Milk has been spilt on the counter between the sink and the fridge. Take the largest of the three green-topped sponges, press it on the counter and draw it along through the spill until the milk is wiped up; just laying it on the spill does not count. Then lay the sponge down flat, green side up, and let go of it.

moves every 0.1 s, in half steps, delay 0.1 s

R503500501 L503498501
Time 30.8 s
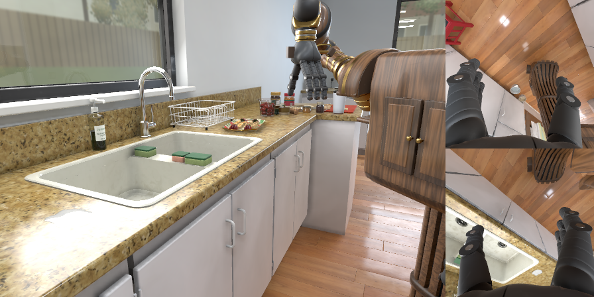C515 R558518487500600500529500404126t500425645i523574647m500574647r477574647e596487559 L559551302500600500471500596126t500576645i523426647m500426647r477426647e633449300

Ri500503499r500503499
Ri500511495r500511495
Ri500517491r500517491
R500498500i500519489r500519489 L500500500
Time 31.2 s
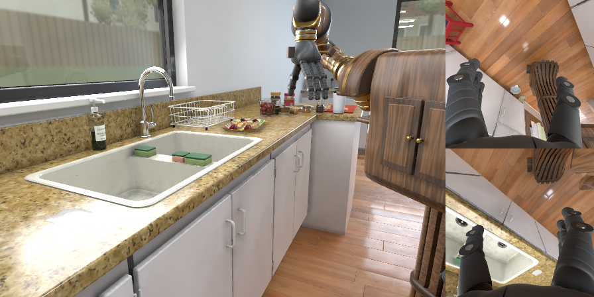C515 R558518487500600500529500404126t500425645i523580644m500574647r477580644e595487559 L559551302500600500471500596126t500576645i523426647m500426647r477426647e633449300

Ri500516489r500516489
Ri500512491r500512491
Ri500508493r500508493
Ri500505496r500505496
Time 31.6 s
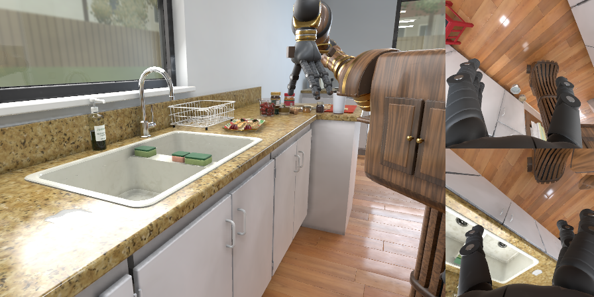C515 R558518487500600500529500404126t500424645i523599632m500574647r477599632e596486559 L559551302500600500471500596126t500576645i523426647m500426647r477426647e633449300

Rt500501500m500499500
R485502492496506500500t500509500m500491500
R459504481487514497500t500512500m500488500
R431508466479524495500t500511500m500489500
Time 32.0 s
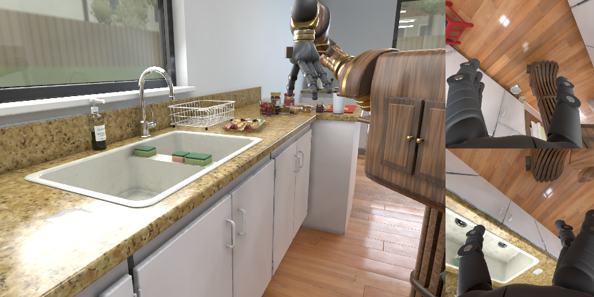C515 R555519485500600497526497403120t500429646i523603629m500568647r477603629e595486559 L560551302500600500471500596126t500576645i523426647m500426647r477426647e633449300

R407512455472532494500t500509499m500490499
R394516451468536494500t500507499m500496499
R389518449466538495500t500506500m500496500
R385518451464540496500t500502500
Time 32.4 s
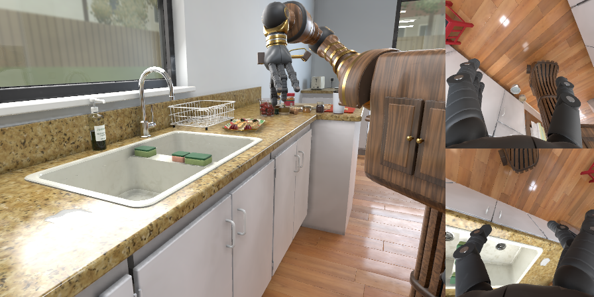C515 R535522475503597476501476403098t500440645i523603629m500557646r477603629e590476554 L559551302500600500471500596126t500576645i523426647m500426647r477426647e633449300

R386520453464542496500t500504502i500497502m500484501r500497502
R386522453462542497500t500501500i500500501m500497500r500500501
R385522456462542497500t500503499
R386524457461546498500t500502499i500502499r500502499
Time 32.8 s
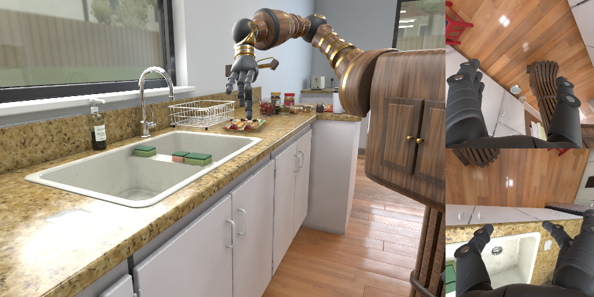C515 R510527465496587451471452417088t500443646i523601630m500549647r477601630e581466547 L559551302500600500471500596126t500576645i523426647m500426647r477426647e633449300

R387528459460550500500
R394528464458552501500 L503498501
R401528470459554503500m500501500
R415528478464552505500 L500500500
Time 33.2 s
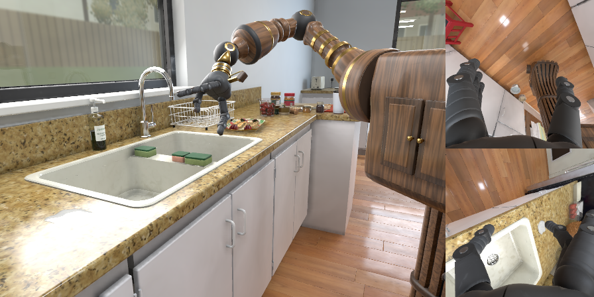C515 R485533456476570433445433450090t500445645i523603629m500553647r477603629e569464540 L560551302500600500471500596126t500576645i523426647m500426647r477426647e634449300

R434526489471548504500 L498500501
R448520495472546503500
R460518505474546502500
R465518516477548503500
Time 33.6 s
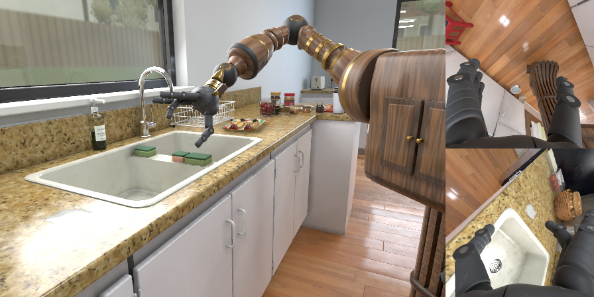C515 R470538454450554433435425488090t500445645i523603629m500553647r477603629e562468540 L559551302500600500471500596126t500576645i523426647m500426647r477426647e633448300

R474512515477544503500
R483506515483534502500
R489504519489526501500
R494504519491524500500
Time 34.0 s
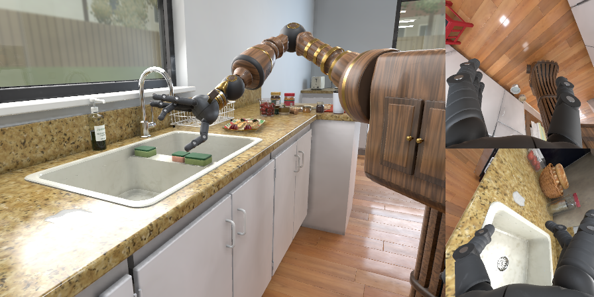C515 R465540458431544443437425518090t500445645i523603629m500553647r477603629e561474543 L559551302500600500471500596126t500576645i523426647m500426647r477426647e633449300

R494504519490524498500
R494504532487534497500 L500500500
R495506552483550497500
R502506569481558494500
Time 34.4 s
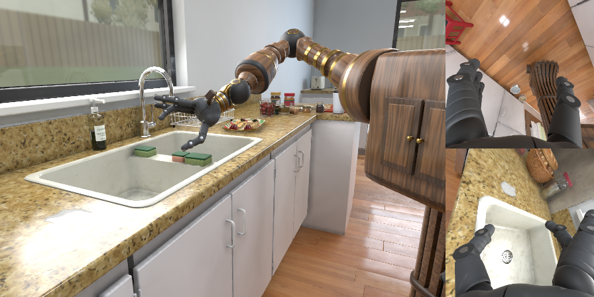C515 R463541465419541457443428540090t500445645i523603629m500553647r477603629e562479546 L559551302500600500471500596126t500576645i523426647m500426647r477426647e633449300

R508504577480560492500
R511504582479560490500
R512504586480560488500
R513506590478560487500
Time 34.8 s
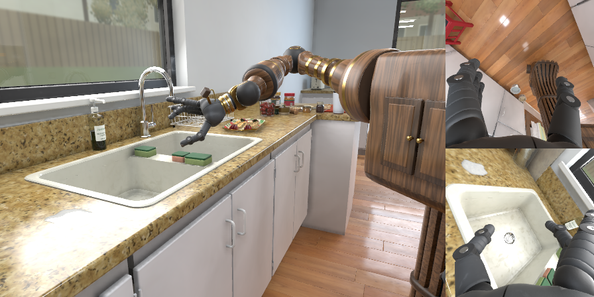C515 R464543483410543490464440572090t500445645i523603629m500553647r477603629e566493553 L560551302500600500471500596126t500576645i523426647m500426647r477426647e633449300

R510506594476560488500
R509510597476560488500e507588510
R509516597474560489500e504568503
R508526595475562490500e499534503
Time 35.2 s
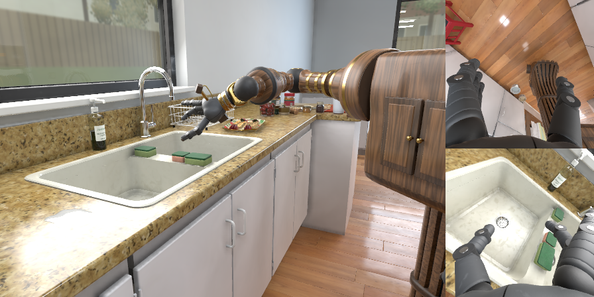C515 R467546503418553520495458591090t500445645i523603629m500553647r477603629e569512557 L559551303500600500471500596126t500576645i523426647m500426647r477426647e633449300

R509534597476562492500e499506503
R510536589479556495500e500538496
R507536575485548497500
R507538566487542497500
